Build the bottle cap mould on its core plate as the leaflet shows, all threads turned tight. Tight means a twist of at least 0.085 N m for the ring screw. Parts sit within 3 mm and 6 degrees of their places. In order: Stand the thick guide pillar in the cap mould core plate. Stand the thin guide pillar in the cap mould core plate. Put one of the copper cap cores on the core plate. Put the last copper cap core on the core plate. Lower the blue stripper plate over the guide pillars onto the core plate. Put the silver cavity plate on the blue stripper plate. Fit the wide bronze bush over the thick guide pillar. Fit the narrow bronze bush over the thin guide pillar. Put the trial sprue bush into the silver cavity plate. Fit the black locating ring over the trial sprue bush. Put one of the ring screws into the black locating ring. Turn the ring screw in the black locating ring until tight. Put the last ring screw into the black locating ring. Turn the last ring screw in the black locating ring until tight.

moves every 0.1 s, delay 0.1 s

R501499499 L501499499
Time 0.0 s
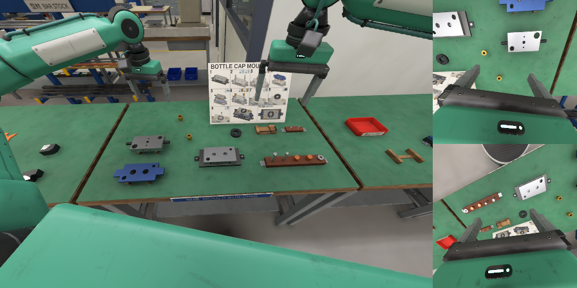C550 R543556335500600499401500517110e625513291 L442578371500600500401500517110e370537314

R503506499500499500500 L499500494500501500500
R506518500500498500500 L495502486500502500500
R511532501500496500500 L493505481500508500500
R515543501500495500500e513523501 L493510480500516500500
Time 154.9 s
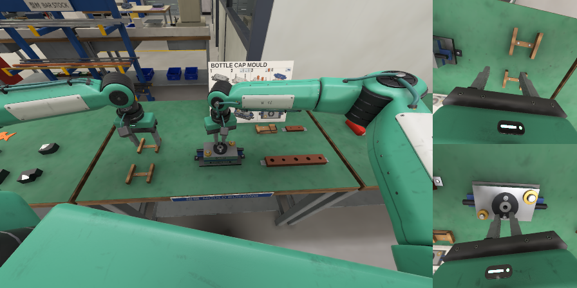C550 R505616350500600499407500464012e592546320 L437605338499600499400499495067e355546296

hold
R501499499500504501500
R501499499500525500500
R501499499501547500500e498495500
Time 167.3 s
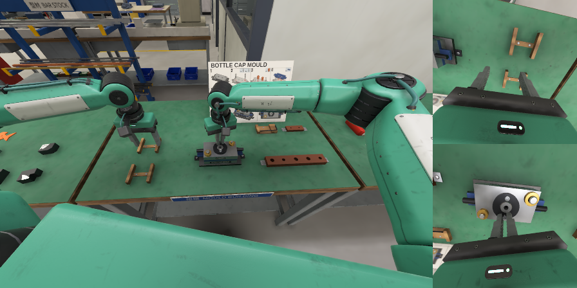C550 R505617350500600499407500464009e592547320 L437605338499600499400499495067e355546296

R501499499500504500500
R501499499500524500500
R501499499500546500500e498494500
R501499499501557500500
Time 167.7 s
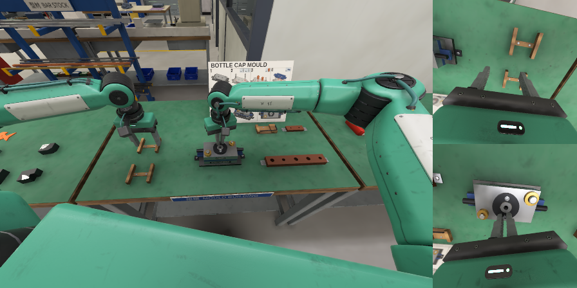C550 R505617350500600499403500476008e592546320 L437605338499600499400499495067e355546296

R501499499501559500500
R501499499500558500500
R501499499500558500500e496493500
R501499499500559500500
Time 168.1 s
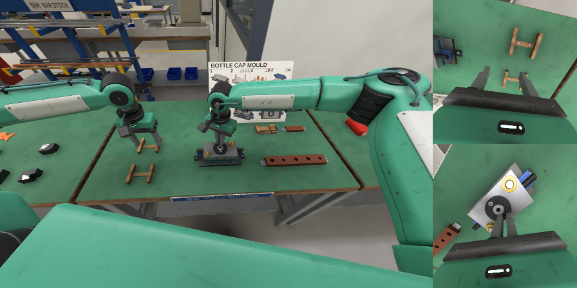C550 R505617350500600499418501557008e592544320 L437605338499600499400499495067e355546296

R501499499500559500500
R501499499500559499500
R501499499500559499500
R501499499500558499500e497490499
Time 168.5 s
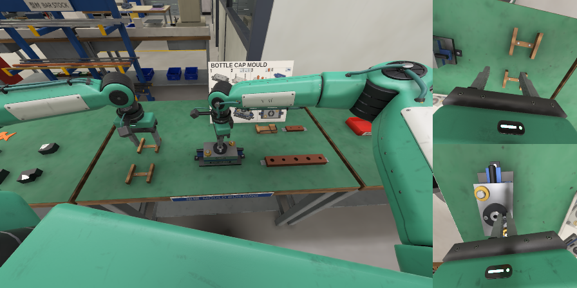C550 R505617350500600499492501600008e591541320 L437605338499600499400499495067e355546296

R501498499501558500500
R501498499501559499500
R501499499500559499500
R501499499500559500500e495490499
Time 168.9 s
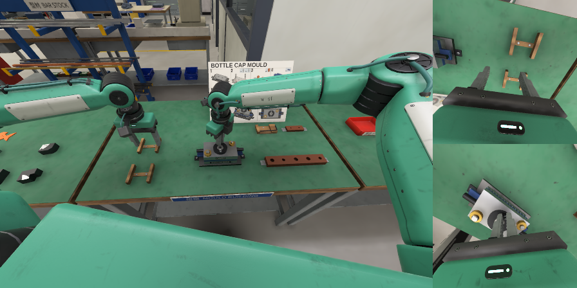C550 R505617350500600499571501571008e589537319 L437605338499600499400499495067e355546296

R501498499500559500500
R501498499500558499500
R501498499500558499500
R501498499501559499500
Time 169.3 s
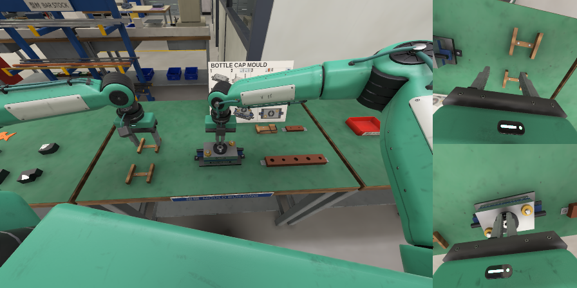C550 R505617350500600499598500481008e587531318 L437605338499600499400499495067e355546296

R501498499501559499500e492486498
R501498499500558500500
R501498499500558500500
R501498499500559500500e489485497
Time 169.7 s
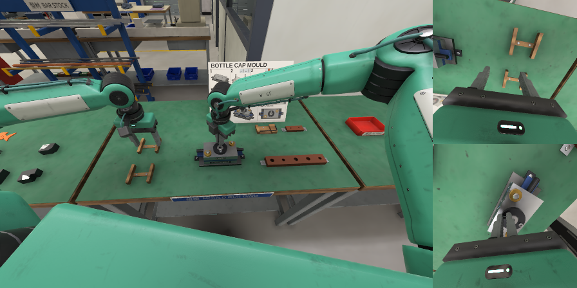C550 R505617350500600499557499418008e585527318 L437605338499600499400499495067e355546296

R501498499500555499500
R501498499500534499500
R501498499500513500500
hold
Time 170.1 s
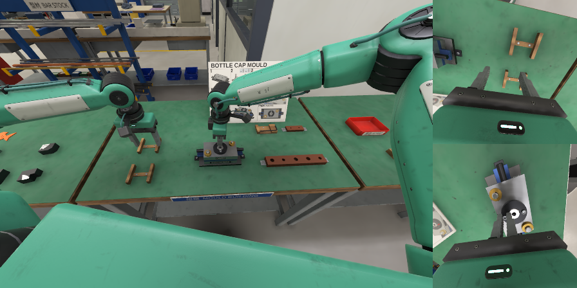C550 R505617350500600499487499401008e582521316 L437605338499600499400499495067e355546296

hold
R501498499501499500512
hold
R501499499500500500500
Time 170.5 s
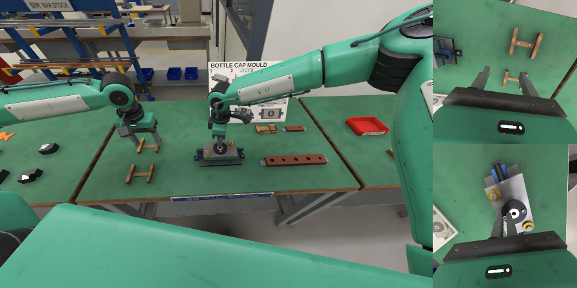C550 R505617350500600499487499401016e582520316 L437605338499600499400499495067e355546296

hold
R501499499500496500500
R500499498500476500500
R500499498500454500500
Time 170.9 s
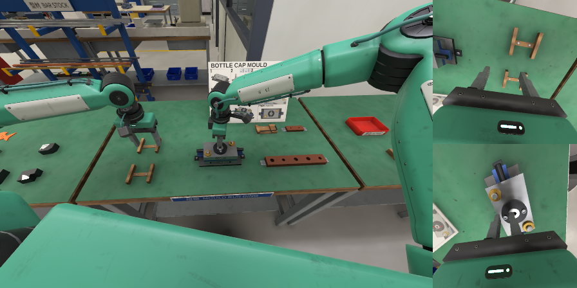C550 R505617350500600499489499401020e582521316 L437605338499600499400499495067e355546296

R501500499500443500500
R502499499500442500500
R501499499500442501500
R500499499500441501500
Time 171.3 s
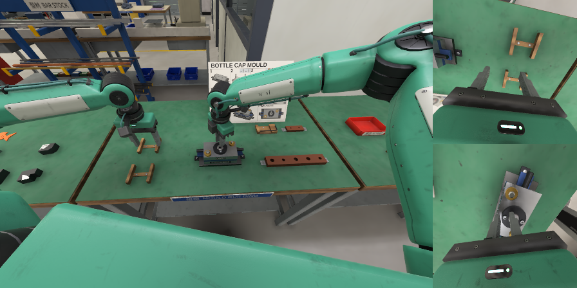C550 R505617350500600499560499420020e585527318 L437605338499600499400499495067e355546296

R501500499500441500500
R501499499500441500500
R501499499500441501500e502510502
R500499498500442501500
